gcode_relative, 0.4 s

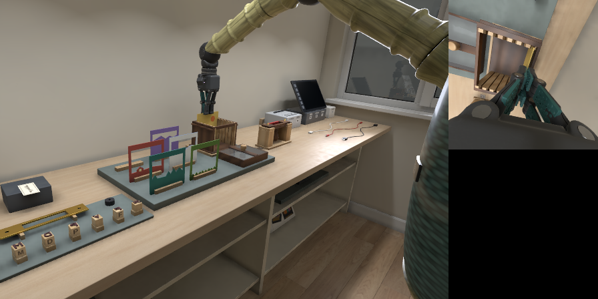R 921 -508 180, -1 0 -100, 98 -21 -1, 1. Camera 266 543 424, 45 -84 -32, -87 -49 7

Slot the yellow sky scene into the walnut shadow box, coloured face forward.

G91 G1 X0.2 Y0.5 Z-14.4 A0.0 B0.0 C0.0 S0.0
